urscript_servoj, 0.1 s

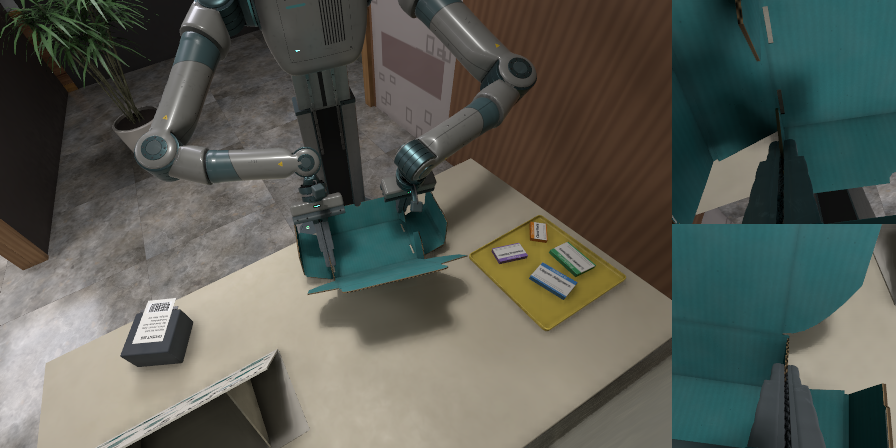R joints 60 32 -93 112 24 -80 89, 618 -117 81, 57 -1 -82, -1 -100 0, 2. L joints 58 28 -81 96 81 -95 66, 482 118 66, -36 1 -93, -1 -100 0, 2. Torso joints 830. Base. Camera 1138 -107 790, -67 3 -74, 20 97 -14
servoj([1.0514, 0.5650, -1.6248, 1.9633, 0.4224, -1.3999, 1.5446]) # right
rq_move(252) # right
servoj([1.0205, 0.4882, -1.4065, 1.6685, 1.4080, -1.6650, 1.1517]) # left
rq_move(251) # left
set_torso([0.830])
set_base([0.000, 0.000, 0.0000])

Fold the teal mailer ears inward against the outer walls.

servoj([1.0969, 0.5454, -1.6105, 1.8896, 0.5944, -1.3725, 1.4732]) # right
rq_move(255) # right
servoj([1.0115, 0.5164, -1.4161, 1.7707, 1.3249, -1.6325, 1.2291]) # left
rq_move(254) # left
set_torso([0.831])
set_base([0.000, 0.000, 0.0002])
